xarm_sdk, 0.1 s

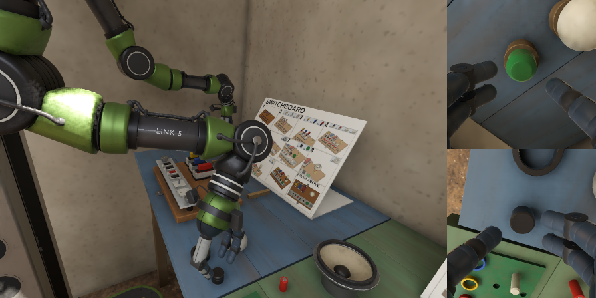R 245 -316 865, 0 0 -100, 94 34 0, 34, tips 0 -26 146, 12 25 146, -12 25 146. L 630 268 903, 0 0 -100, 77 64 0, 42, tips 0 30 146, 12 -29 147, -12 -29 146. Base. Camera 73 -599 1226, 49 79 -36, 85 -52 3
right.set_servo_cartesian([244.9, -316.1, 864.9, -179.9, 0.1, 109.8])
right.set_gripper_position(229)
right.move_thumb(0.0, -26.0, 145.5)
right.move_index(11.5, 25.0, 146.3)
right.move_middle(-11.5, 25.2, 146.4)
left.set_servo_cartesian([630.3, 268.4, 902.7, -179.9, 0.0, 129.8])
left.set_gripper_position(286)
left.move_thumb(0.0, 30.4, 145.7)
left.move_index(11.5, -29.0, 146.7)
left.move_middle(-11.5, -29.2, 146.5)
base.move(0.0, 0.0, 0.0)

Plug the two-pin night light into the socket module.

right.set_servo_cartesian([244.6, -316.3, 864.9, -179.9, 0.1, 109.8])
right.move_thumb(0.0, -25.3, 145.6)
right.move_index(11.5, 24.8, 146.3)
right.move_middle(-11.5, 25.3, 146.3)
left.set_servo_cartesian([631.0, 268.8, 901.4, -180.1, 0.2, 129.8])
left.set_gripper_position(287)
left.move_thumb(0.0, 30.6, 145.7)
left.move_index(11.5, -28.5, 146.8)
left.move_middle(-11.5, -28.9, 146.4)
base.move(-0.1, -0.1, 0.0)
